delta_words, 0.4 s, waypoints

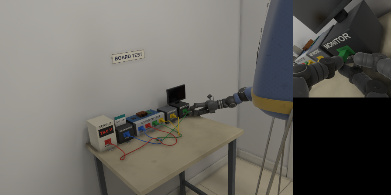R 245 534 1379, -96 20 19, 27 74 62, 2, tips 0 -9 175, 15 27 160, -15 3 178. Base. Camera 585, -3 29 96, 100 10 0

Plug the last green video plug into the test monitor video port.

R left 3 up 2 away 4 tipaway 0 close 2t500505498i500500500m501491495 B500500500
